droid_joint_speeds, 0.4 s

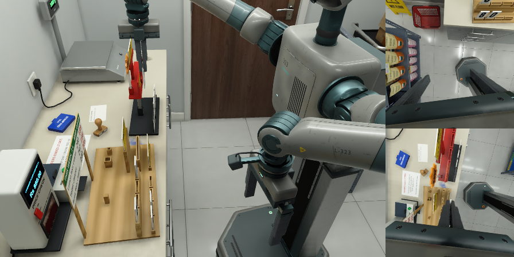R joints 118 46 -99 104 -69 97 -22, 564 -264 374, 0 -1 -100, -98 18 -1, 3. L joints -18 121 23 138 112 -70 55, 385 353 284, 0 0 -100, 0 -100 0, 128. Torso joints 821. Base. Camera 674 746 937, -21 -73 -64, -96 27 1

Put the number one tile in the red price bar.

[0.13, 0.38, -0.01, -0.09, -0.06, 0.26, -0.39, 1.00, 0.00, 0.00, 0.00, 0.00, 0.00, 0.00, 0.00, 0.00, 0.000, 0.000, 0.000, 0.000]
